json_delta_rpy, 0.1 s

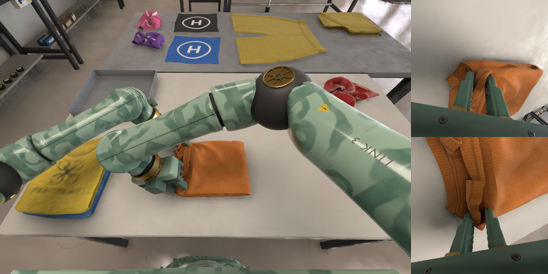R 338 73 38, 0 -41 -91, 0 -91 41, 18. L 479 74 38, 0 -56 -83, 1 -83 56, 18. Base. Head 0 54. Camera 159 0 515, 59 0 -81, 0 -100 0

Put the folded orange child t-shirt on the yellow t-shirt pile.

{"right": {"position": {"x": 0.2, "y": 1.0, "z": 1.8}, "rotation": {"roll": 0.2, "pitch": 0.0, "yaw": 0.0}}, "left": {"position": {"x": -0.3, "y": 1.5, "z": 2.3}, "rotation": {"roll": 0.3, "pitch": -0.2, "yaw": 0.0}}}
